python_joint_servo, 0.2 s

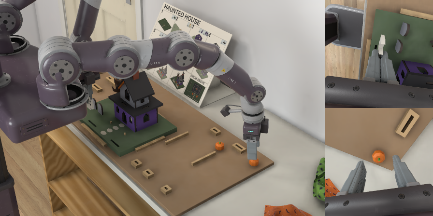R joints 22 94 -15 54 0 41 29, 586 -400 74, 9 -3 -100, 78 63 5, 55. L joints -15 53 9 136 2 -19 -77, 285 131 119, 0 1 -100, 100 1 0, 6. Torso joints 849. Base. Camera -433 -1339 1107, 49 69 -54, 81 -59 -2
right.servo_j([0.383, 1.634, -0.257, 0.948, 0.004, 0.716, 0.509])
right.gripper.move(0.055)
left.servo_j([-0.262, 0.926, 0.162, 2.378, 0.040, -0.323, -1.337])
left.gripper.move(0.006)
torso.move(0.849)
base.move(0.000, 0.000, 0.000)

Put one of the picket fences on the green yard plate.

left.servo_j([-0.518, 0.942, 0.140, 2.300, -0.001, -0.241, -1.043])
left.gripper.move(0.000)
